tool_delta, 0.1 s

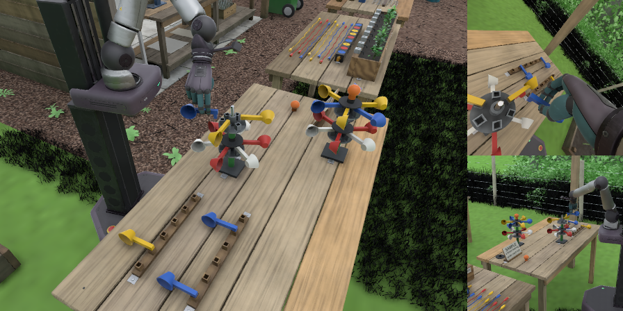R -73 543 832, 2 100 -3, -9 -3 -100, 7, tips 15 36 124, 23 58 125, 6 58 125, -10 43 56, -22 42 51. Base. Camera 827, 1 66 75, 100 -2 0

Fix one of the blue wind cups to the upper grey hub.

R517467515500498486493t501517494i499492497m499491496r500500500l500500500 B500500500
